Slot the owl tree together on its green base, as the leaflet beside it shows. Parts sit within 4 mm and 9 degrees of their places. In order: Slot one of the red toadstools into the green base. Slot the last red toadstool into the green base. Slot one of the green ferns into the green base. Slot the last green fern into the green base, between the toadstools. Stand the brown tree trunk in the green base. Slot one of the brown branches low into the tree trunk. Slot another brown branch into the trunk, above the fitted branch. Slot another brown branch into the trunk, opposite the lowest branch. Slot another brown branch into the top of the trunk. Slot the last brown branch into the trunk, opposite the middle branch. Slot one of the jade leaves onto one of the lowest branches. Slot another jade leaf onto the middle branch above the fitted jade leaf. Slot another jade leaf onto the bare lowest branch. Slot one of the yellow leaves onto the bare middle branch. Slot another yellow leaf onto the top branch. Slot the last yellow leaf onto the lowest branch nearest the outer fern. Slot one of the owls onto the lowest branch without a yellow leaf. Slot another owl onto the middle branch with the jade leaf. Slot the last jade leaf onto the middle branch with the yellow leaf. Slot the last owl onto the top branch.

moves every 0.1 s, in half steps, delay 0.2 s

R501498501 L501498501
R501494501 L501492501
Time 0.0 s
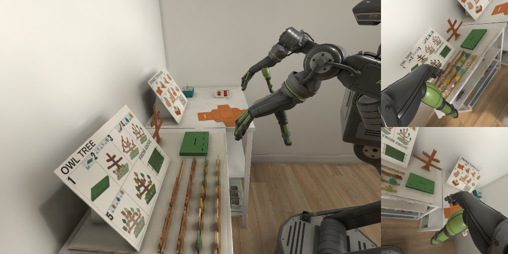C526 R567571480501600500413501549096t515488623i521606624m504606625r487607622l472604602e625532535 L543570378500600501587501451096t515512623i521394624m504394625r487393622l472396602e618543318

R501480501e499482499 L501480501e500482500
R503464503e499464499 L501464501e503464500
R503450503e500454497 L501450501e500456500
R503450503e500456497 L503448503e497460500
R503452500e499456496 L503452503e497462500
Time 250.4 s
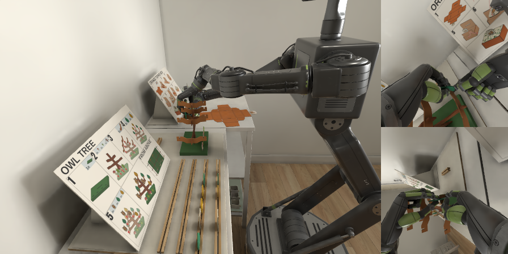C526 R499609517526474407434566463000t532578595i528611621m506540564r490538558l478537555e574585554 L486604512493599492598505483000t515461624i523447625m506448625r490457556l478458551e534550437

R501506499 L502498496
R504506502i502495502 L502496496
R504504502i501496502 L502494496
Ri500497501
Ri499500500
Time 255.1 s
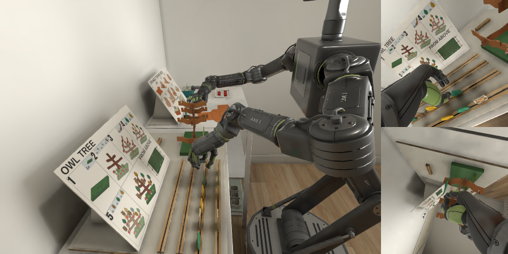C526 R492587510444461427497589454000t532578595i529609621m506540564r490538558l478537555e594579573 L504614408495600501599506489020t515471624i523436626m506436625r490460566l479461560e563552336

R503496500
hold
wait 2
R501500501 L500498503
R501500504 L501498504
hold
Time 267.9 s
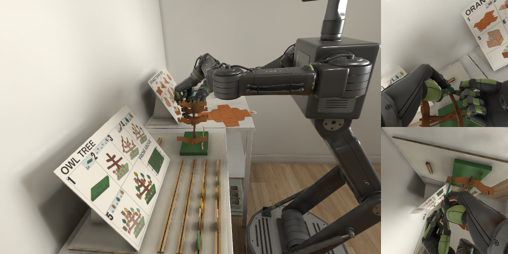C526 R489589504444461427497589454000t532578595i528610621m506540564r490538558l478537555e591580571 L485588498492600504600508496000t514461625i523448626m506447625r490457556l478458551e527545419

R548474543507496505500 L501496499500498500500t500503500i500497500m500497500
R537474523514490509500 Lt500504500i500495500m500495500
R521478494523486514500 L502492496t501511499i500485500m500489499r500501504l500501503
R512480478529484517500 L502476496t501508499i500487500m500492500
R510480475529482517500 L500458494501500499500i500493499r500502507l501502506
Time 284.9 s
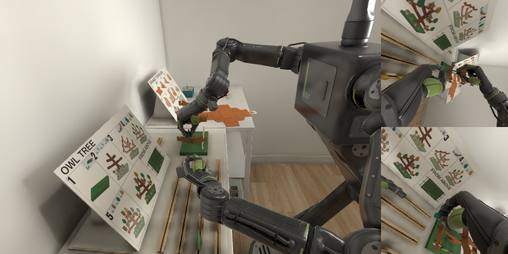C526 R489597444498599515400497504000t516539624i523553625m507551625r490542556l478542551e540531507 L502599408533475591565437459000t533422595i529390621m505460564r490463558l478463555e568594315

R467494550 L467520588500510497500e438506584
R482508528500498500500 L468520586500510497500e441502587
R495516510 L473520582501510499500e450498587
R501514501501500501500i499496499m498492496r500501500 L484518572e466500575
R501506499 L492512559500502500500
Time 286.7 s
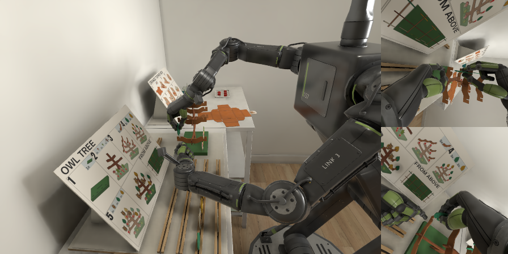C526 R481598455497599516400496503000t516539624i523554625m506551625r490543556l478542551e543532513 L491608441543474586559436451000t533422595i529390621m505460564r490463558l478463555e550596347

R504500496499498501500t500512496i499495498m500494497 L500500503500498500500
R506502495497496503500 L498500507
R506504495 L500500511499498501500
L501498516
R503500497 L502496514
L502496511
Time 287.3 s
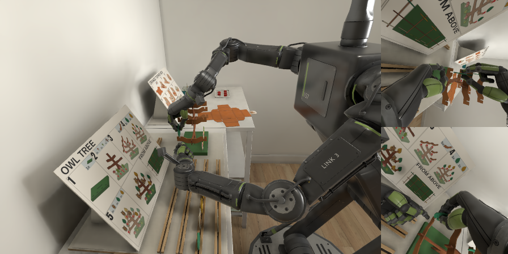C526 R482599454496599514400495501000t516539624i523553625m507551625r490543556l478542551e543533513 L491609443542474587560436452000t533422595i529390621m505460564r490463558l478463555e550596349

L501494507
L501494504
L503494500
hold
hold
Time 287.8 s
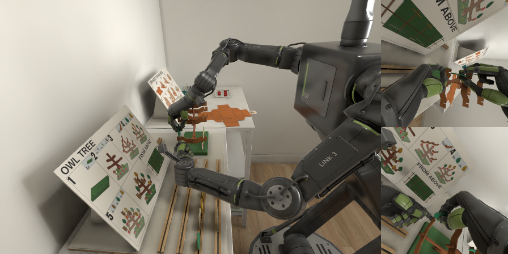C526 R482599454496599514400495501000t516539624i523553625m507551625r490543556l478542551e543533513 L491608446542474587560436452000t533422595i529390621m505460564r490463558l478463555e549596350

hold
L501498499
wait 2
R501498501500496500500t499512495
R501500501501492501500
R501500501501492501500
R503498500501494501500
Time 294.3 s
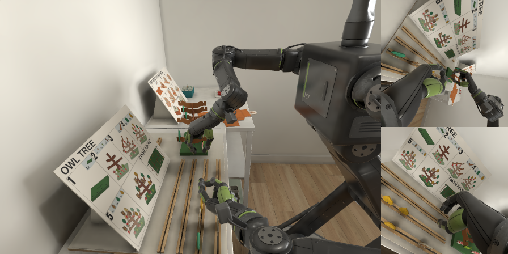C526 R504604412495600505400495505020t515529624i523564625m506564625r490540566l479539559e531539484 L516589361514478597574438475000t533422595i529390621m505460564r490463558l478463555e601574288

R546524425 L529488440501486501500e563522513
R536526439497504500500 L523494460501488501500e550526516
R527530456497504500500e505554452 L515498475500490503500e535522514
R515530478497502500500e508566479 L507498490501494501500e519514509
R506528495e507556496 L503498500500498500500e507506505
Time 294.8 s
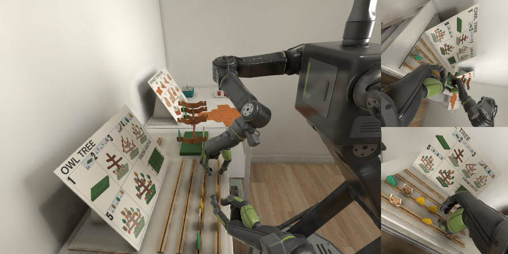C526 R515612394495600502401495510020t515529624i523564625m506564625r490540566l479539559e530548465 L522586346503479598578440484000t533422595i529390621m505460564r490463558l478463555e617577290

R501516501e504530499
Re501510499
hold
hold
hold
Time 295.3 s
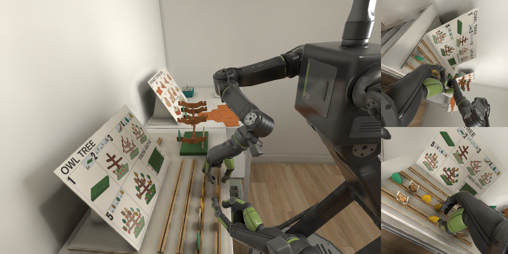C526 R515616392495600501401495510020t515529624i523564625m506564625r490540566l479539559e531556464 L522586346502479598578440485000t533422595i529390621m505460564r490463558l478463555e617578291

hold
R501498504 L501498504
R500498506 L503498506
hold
hold
hold
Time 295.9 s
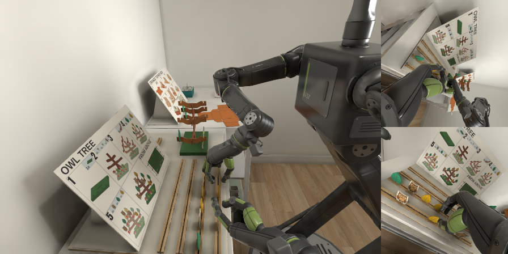C526 R515616393495600501401495510020t515529624i523564625m506564625r490540566l479539559e531556465 L522586346502479598578440485000t533422595i529390621m505460564r490463558l478463555e617578291

R501514501e506528497
R499530501e510546499
R500538503499502501500e510542499
R501536501e510538499
R501530501e508530500
R501520501
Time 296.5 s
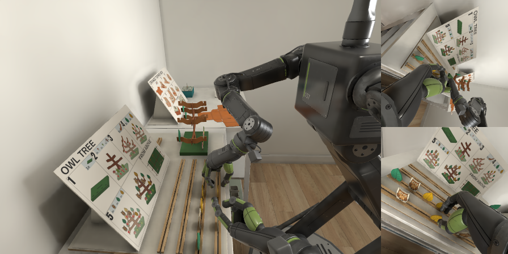C526 R515623393495600501401495511020t515529624i523564625m506564625r490540566l479539559e533565465 L522587346502479598578440485000t533422595i529390621m505460564r490463558l478463555e617578291

R501510501500500500500
hold
hold
hold
Rt500504500i500496500m500495500
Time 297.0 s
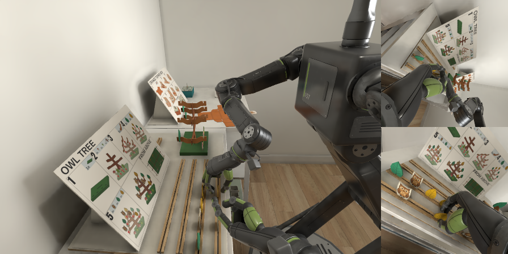C526 R515627393495600501401495511020t515529624i523564625m506564625r490540566l479539559e534567465 L522586346502479598578440485000t533422595i529390621m505460564r490463558l478463555e617578291

hold
Rm500495500
Rt500503500i500496500m500495500
Rt500503500i500496500m500495500
Ri500496500m500495500
Rt500503500i500495500m500495500
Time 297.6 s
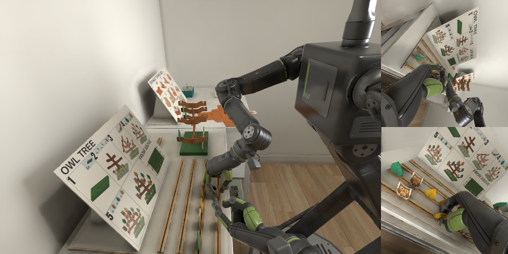C526 R515627393495600501401495511008t515534624i523558625m507556625r490540566l479539559e534567465 L522586346502479598578440485000t533422595i529390621m505460564r490463558l478463555e617578291

Rt500503500i500496500m500495500
Rt500503500i500495500m500497500
Rt500499500i500498500m500499499
Rt500505498i500498499m499497498r500500499
Rt501510496i499497498m499494497r500500497l500500497
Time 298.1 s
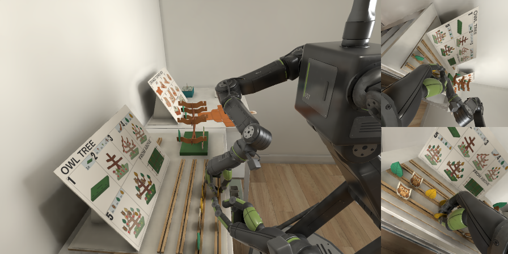C526 R515627393495600501401495511001t515536624i523553626m507552626r490540566l479539559e534567465 L522586346502479598578440485000t533422595i529390621m505460564r490463558l478463555e617578291

Rt501514495i499496498m499493497l501500497
Rr500500497
Rt501512496i499495498r500500497l501501498
Rr500500497l501500498
R503490503m500493496r500500497l500500498
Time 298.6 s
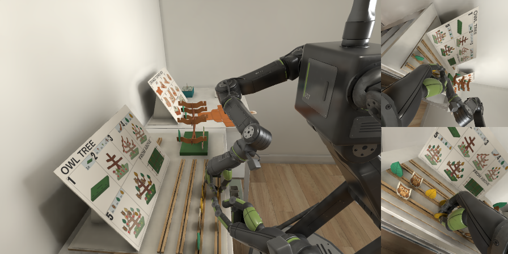C526 R515627393495600501401495511000t515538623i523552625m506551625r490540562l479540556e534567465 L522586346502479598578440485000t533422595i529390621m505460564r490463558l478463555e617578291

R503480503r500500497l500500498
R501470501
R501464501r500501497l500501498
R501466501
R501472501
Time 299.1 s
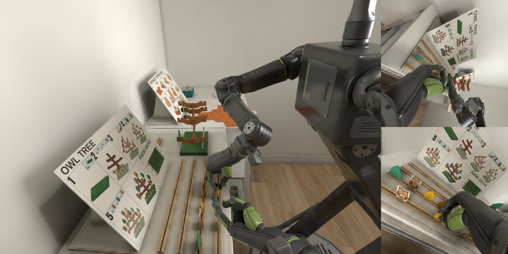C526 R515621393495600501401495511000t516538623i523552625m507551625r491540559l479540553e533564466 L522586346502479598578440485000t533422595i529390621m505460564r490463558l478463555e617578291

R501482501r499501499l500501499
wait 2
Rr500501499l500501499
hold
R501484504 L498496515502500496500
R501462510e491464505 L490496539505498490500
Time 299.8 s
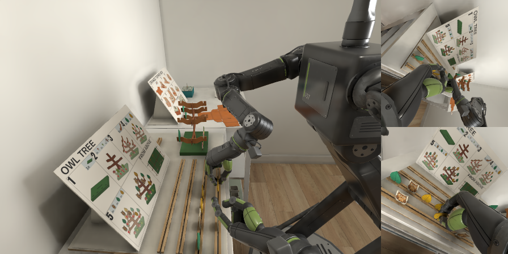C526 R515618393495600501401495511000t516538623i523552625m507551625r490542556l478542551e532562466 L522586346502479598578440485000t533422595i529390621m505460564r490463558l478463555e617578291

R490448531e488446528 L482496563506498483500
R476448563 L475496582508498476500
R465452583499498499500 L471494595510498475500
R462456592 L470494601510498472500
R464458593 L469494602511498471500
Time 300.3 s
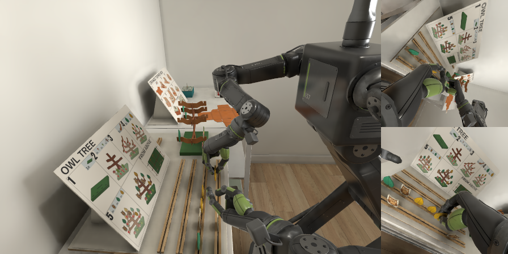C526 R511608402495600501401495511000t516538623i523552625m507551625r490542556l478542551e531551478 L517586361498473596569430482000t533422595i529390621m505460564r490463558l478463555e608576289

R464458593 L470494601511498471500
R462456592 L470496601510496472500
R462456592501500499500 L472496602508496471500
R464458593 L472494602510498469500
R462458595499498499500 L470494601511498471500
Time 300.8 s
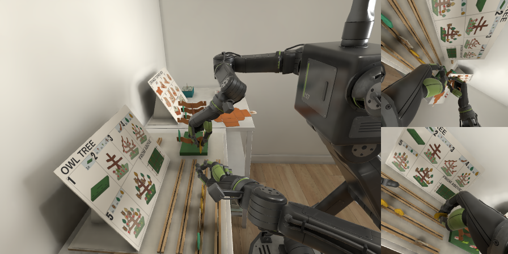C526 R500597426496600500401496510000t516538623i523552625m507551625r490542556l478542551e537543503 L508585387487464593549417475000t533422595i529390621m505460564r490463558l478463555e587580294

R462458595 L469496602510498472500
R462456595e543500564 L472494602510498472500e410500553
R464458590 L470494601510496469500e415498559
R465460589 L472494599510496469500e422506569
R467464582 L472496599511498471500e432514576
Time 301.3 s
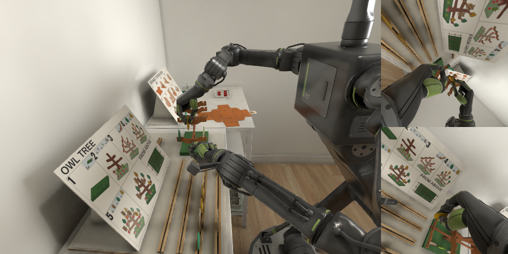C526 R490586451497600500400497509000t516538623i523552625m507551625r490542556l478542551e548540521 L499584414476459588526410466000t533422595i529390621m505460564r490463558l478463555e564583307

R473478568 L472494599511498471500
R481492547500498500500 L472494596511498471500
R492510524 L472494594510496472500
R500516506 L474498584507498478500
R503512497 L480504570503498486500
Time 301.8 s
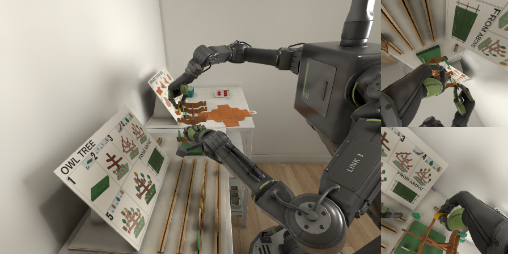C526 R482581469497600499400497508000t516538623i523552625m507551625r490542556l478542551e555539529 L490583441463458583502410456000t533422595i529390621m505460564r490463558l478463555e549587330

R503504497 L485510552502498493500
R503500497 L489510535
L494506520
hold
hold
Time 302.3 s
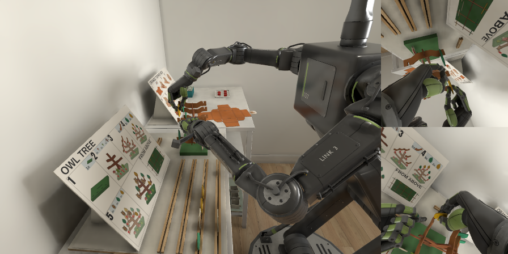C526 R482583470497600500400497508000t516538623i523552625m507551625r490542556l478542551e555540529 L485585457458460582495412454000t533422595i529390621m505460564r490463558l478463555e544589344

hold
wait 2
R503496494 L503496494
hold
L503496494
R502498496
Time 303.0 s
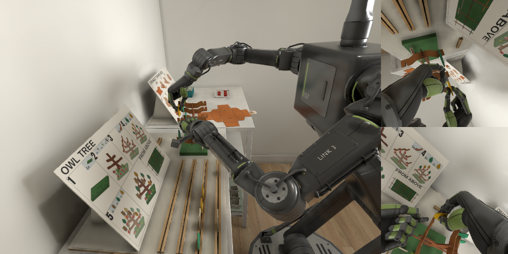C526 R482583469497600500400497508000t516538623i523552625m507551625r490542556l478542551e555540529 L485585457458460582495411454000t533422595i529390621m505460564r490463558l478463555e545589344

hold
hold
R501500499 L501500501
R503502497 L500502506503500500500
R503504497 L498504513
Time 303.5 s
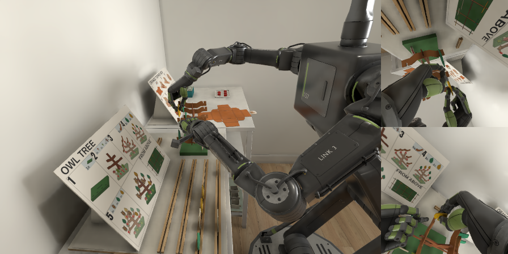C526 R482583469497600500400497508000t516538623i523552625m507551625r490542556l478542551e555540528 L485585457458460582495411454000t533422595i529390621m505460564r490463558l478463555e545589344

L496502517e492494518
R501500499 L496500517
L497496514
L501496510
L501492504
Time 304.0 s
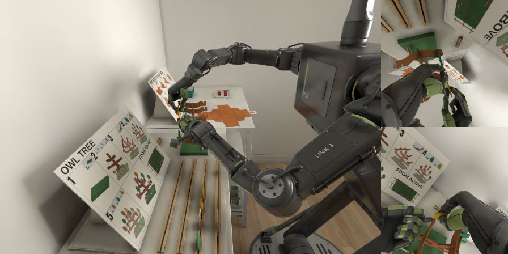C526 R482584469497600500400497508000t516538623i523552625m507551625r490542556l478542551e555541528 L483587461458459581495412453000t533422595i529390621m505460564r490463558l478463555e543588348

hold
hold
hold
Ri499496498r500501500
hold
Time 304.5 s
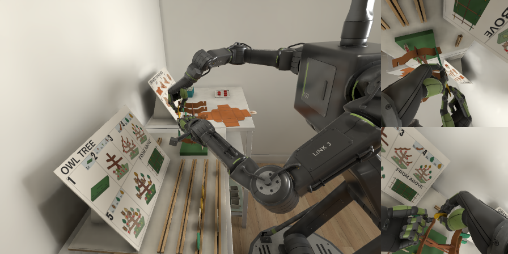C526 R482584469497600500400497508000t516538623i523552625m507551625r490542556l478542551e555541528 L483586462458459581495412453000t533422595i529390621m505460564r490463558l478463555e543588349

hold
R503498497
R503500497499500499500
R501502499
R501502499
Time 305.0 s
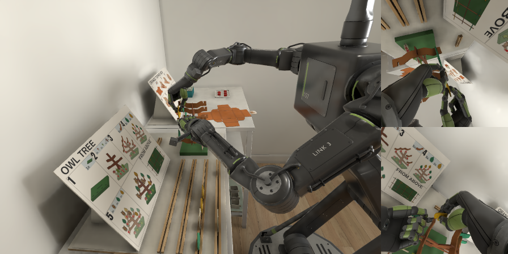C526 R482585469498600499400498508000t516538623i523553625m507551625r490543556l478542551e555541528 L483586462458459581495412453000t533422595i529390621m505460564r490463558l478463555e543588349

R503502497
R503504497
R503506497 L503496497
R503508497 L503494497
R503508497500498500500
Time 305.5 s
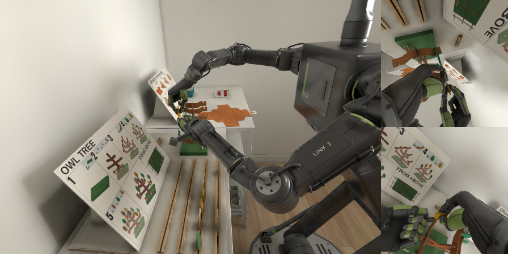C526 R482586469498600499400498508000t516538623i523553625m507551625r490543556l478542551e555541528 L483586462458459581495412453000t533422595i529390621m505460564r490463558l478463555e543588349

R501508499 L501494499
R504508499 L501494499
R504508499501498501500 L504492499
R504508496501496504500
R504506496501496504500 L503494497i499502501
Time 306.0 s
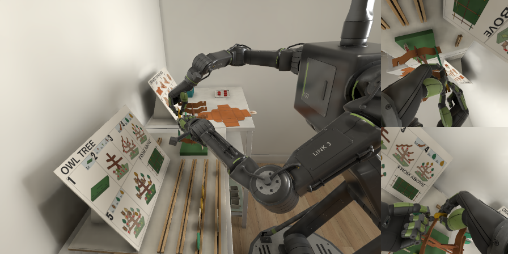C526 R482589469498600499400498507000t516538623i523553625m507551625r490543556l478542551e555542529 L483585462458459581495412453000t533422595i529389621m505460564r490463558l478463555e543588349

R504504496
R504504496501496501500 L503494497i499503502
R503504494501496501500 Li499504502
R503502497501498501500 L503494497
R504502496501498501500 L503496497i499503501
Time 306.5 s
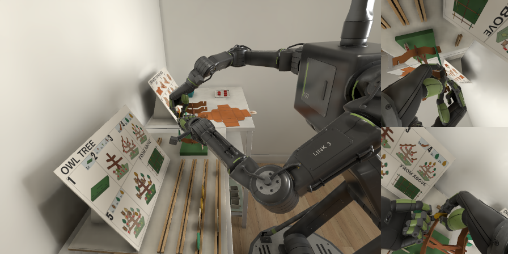C526 R483590469495600500400495503000t516538623i523553625m507551625r490543556l478542551e556543529 L483585462458459581495412453000t533422595i529388621m505460564r490463558l478463555e543588348

R503500497 L503500497i499504501
R503498497 L503506497
R503494497 L503508494i500505502
L505508493i500504502
R501494499 Li500502501
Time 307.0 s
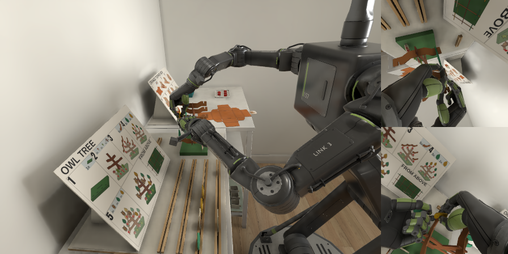C526 R483590468495600500400495502000t516538623i523553625m507551625r490543556l478542551e556543530 L483586461458459581495412453000t533422595i528391622m505460564r490463558l478463555e543588348

Li500499499
Li500497499
hold
hold
Rt500506498i500498499m499496498 L511496482
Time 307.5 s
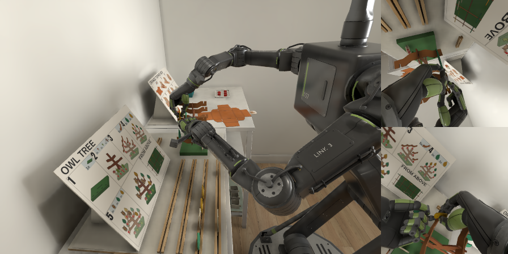C526 R483590468495600500400495502000t516538623i523553625m507551625r490543556l478542551e556543530 L483587461458459581495412453000t533422595i528390622m505460564r490463558l478463555e544589348

R502496496500502500500t500499500i500499500m500499500 L520494465
Rt500498500i500502500m500502500 L528488450
R503496497500498500500t500496500i500504500m500504500 L531482442499502501500e523512451
Rt500492500i500510500m501514500r500499502l500499501 L528484436490506509500e522502444
R503492500t499491501m500513500r500500504l501498505 L524490434484512518500
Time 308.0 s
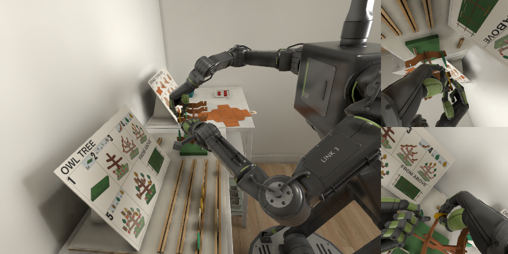C526 R483590468495600500400495503003t516536624i524555625m507553625r490543556l478542551e556543529 L488585451459459582495412453000t533422595i528390622m505460564r490463558l478463555e547590338

R501476499t499496501m499509500r500499503l500499503 L515494434479516522500
R503462497r500498506l501498505 L511500438476516524500
R503448497t500501500r500498505l500500503 L509500442476516524500
R507442499496502498500i500501500r500500504 L509498442475518523500
R517454501486502494500r500500502l500500502 L509498442475518523500
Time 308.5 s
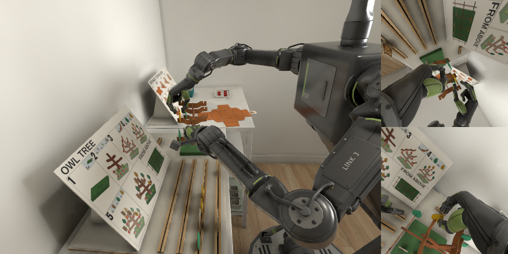C526 R483583468495600500400495502020t515529624i524563625m506565625r490541563l479540556e556541530 L492585435477471593508404472000t533422595i528390622m505460564r490463558l478463555e550584323

R530472503477502486500r500500502 L508498444475516523500
R534484504472504482500 L509500445475516523500
R534490504470504482500l500500501 L509500445475518523500
R534494504470504482500 L508500444475518523500
R537496504470504482500l501499501 L508500444475516523500
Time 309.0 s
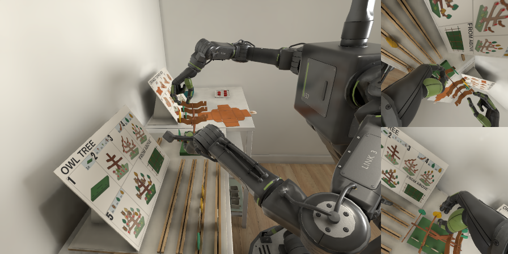C526 R490575468506598479400508505020t515530624i524564625m506565625r490541566l478540558e561539534 L495586420497491600526404492000t533422595i528390622m505460564r490463558l478463555e553576313

R535496503468504483500 L511498444474516522500
R535494503468504483500 L512498445474518522500
R535494503470502482500 L509498445474518522500
R535496506470502482500 L509500445474516522500
R534496504470504482500 L509500445474516522500
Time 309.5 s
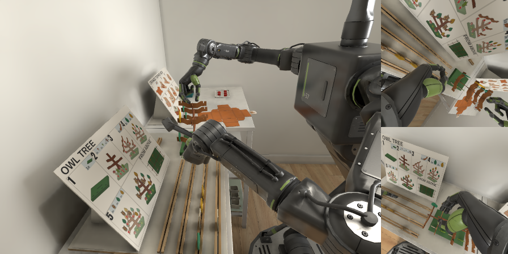C526 R499574468520585452403525504020t515530624i524564625m506565625r490541566l479539559e570543540 L498587405512516598545411509000t533422595i528390622m505460564r490463558l478463555e556569306

R535496503470504482500 L511498447474518522500
R537496502470504482500 L511498447475518520500e514472479
R538496503470504482500 L512498448475516520500e517470477
R537496502468504483500 L512500448474516522500
R535498503468504483500 L511500447472518520500
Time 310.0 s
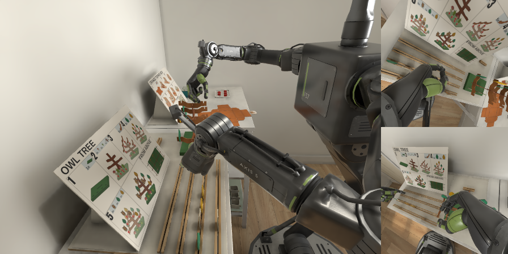C526 R509573468531564429409542498020t515530624i524564625m506565625r490541566l479539559e580545544 L501588390520542588564426521000t533422595i528390622m505460564r490463558l478463555e561561299

R535498503471502483500 L511498447472518520500
R534498501471502483500 L512500448472516520500
R533498500472502485500 L514500447472516520500
R532498503472502485500 L514500447472516520500
R534500501474502483500 L512500448472516520500
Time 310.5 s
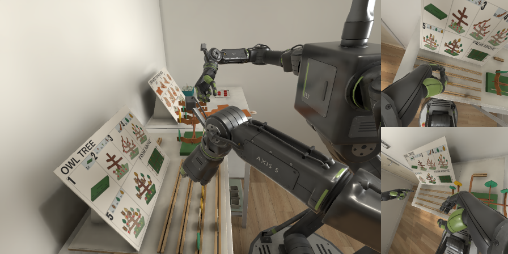C526 R518571468536537414416553488020t515530624i524564625m506565625r490541566l479539559e590547547 L504590376522568570580446526000t533422595i528390622m505460564r490463558l478463555e567556294

R533500500474504483500 L512500448472516520500
R533502500474504486500 L512500448472516520500
R533502500474502486500 L514500447472516520500
R535502500472502485500 L515500448472516517500
R535502500471502483500 L513502450472516517500
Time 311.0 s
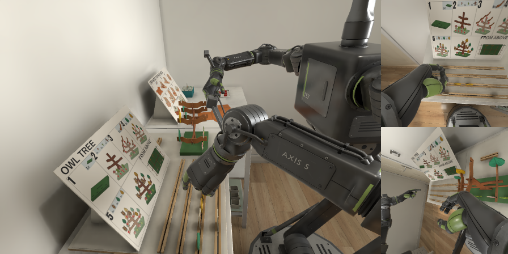C526 R526571468536509407424560476020t515530624i524564625m506565625r490541566l479539559e598547549 L507591360516587547592470524000t533422595i528390622m505460564r490463558l478463555e575552289

R530504500475502485500 L513502450471516519500
R524502500481502488500 L513502450472514520500
R518500499485502492500 L513502450471514519500
R514500501490502495500 L515504451472514517500
R508500500494500497500 L513504455475514517500
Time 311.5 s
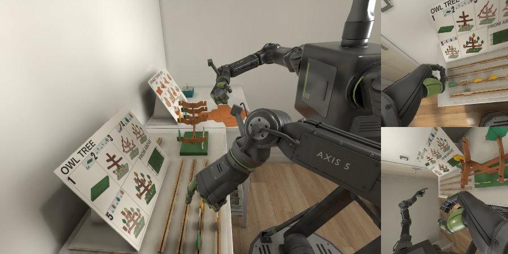C526 R533570468533485407431563465020t515530624i524564625m506565625r490541566l479539559e603546550 L510592346505598520598492516000t533422595i528390622m505460564r490463558l478463555e585549285

L513502461478512515500
L510502469483508511500
L507500478486506508500
L503500486
hold
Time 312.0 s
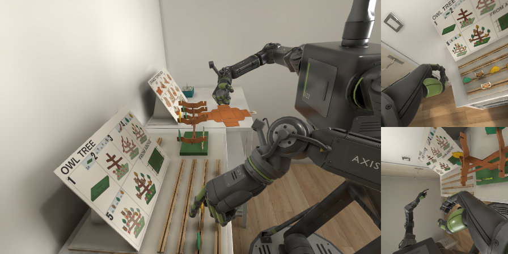C526 R534571468533482407432563463020t515530624i524564625m506565625r490541566l479539559e604546550 L512594335494600501600506507000t533422595i528390622m505460564r490463558l478463555e594545283

hold
L501498501
hold
hold
L501498501
R501500501 L500500503
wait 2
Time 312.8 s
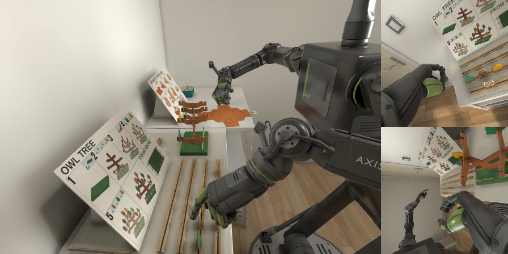C526 R534571468533482407432563463020t515530624i524564625m506565625r490541566l479539559e604546550 L512594335494600500600506506000t533422595i528390622m505460564r490463558l478463555e594546283

hold
Rt504501500i500505501
Rt527513497i502523501m500513504r500499507l500500501
Rt546532485i503555492m500538504r498507532l499500514
Rt547549469i503565479m499566493r494547553l492521540
Rt523557457i501551475m498573475r491592535l483562538
Rt498548461i500527480r491593505l480579514
